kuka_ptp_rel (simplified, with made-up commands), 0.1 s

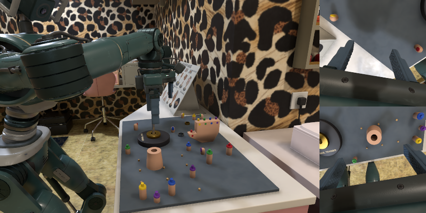R joints 95 53 -84 112 -83 98 -121, 421 -219 188, 0 0 -100, 1 -100 0, 110. L joints 100 31 -101 85 99 -85 -8, 522 151 140, 0 0 -100, -87 -50 0, 69. Torso joints 377. Base. Camera 355 -815 386, 14 95 -29, 99 -16 -3

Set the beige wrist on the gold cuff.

R: PTP_REL {A1 -1.49, A2 0.22, A3 -0.61, A4 0.42, A5 -1.48, A6 -1.33, A7 -0.04}
R: GRIP(70.0)
L: PTP_REL {A1 -0.01, A2 -0.05, A3 0.00, A4 -0.08, A5 0.01, A6 -0.01, A7 -0.03}
